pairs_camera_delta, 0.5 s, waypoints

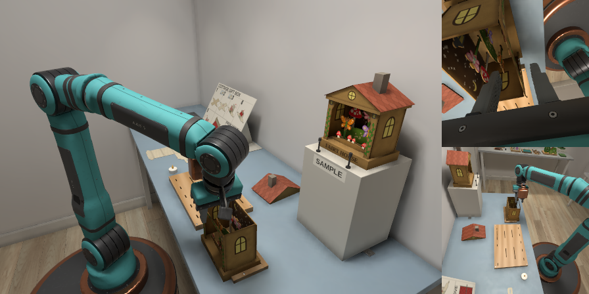R -20 172 677, -11 73 67, -91 20 -36, 42. Camera 587, -3 -90 -44

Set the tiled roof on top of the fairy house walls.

position x=+30 y=-44 z=+36 rotation rx=+0.7 ry=+19.7 rz=+9.4 grip=+1
